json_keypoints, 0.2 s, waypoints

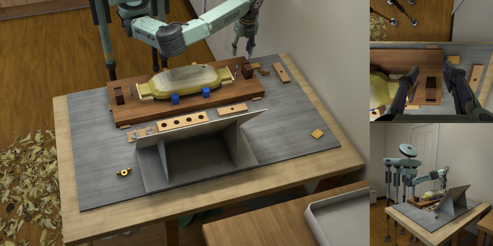R 441 414 122, -1 -1 -100, 0 100 -1, 57. Base. Camera 1543 -171 1120, -60 18 -78, 28 96 1
{"arm": {"points": [441.8, 415.2, 241.7, 441.1, 375.4, 122.2, 441.2, 452.1, 121.3]}, "base": [0.0, 0.0, 0.000]}

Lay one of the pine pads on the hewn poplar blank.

{"arm": {"points": [442.3, 466.3, 234.1, 442.3, 427.7, 114.1, 442.3, 504.5, 114.0]}}
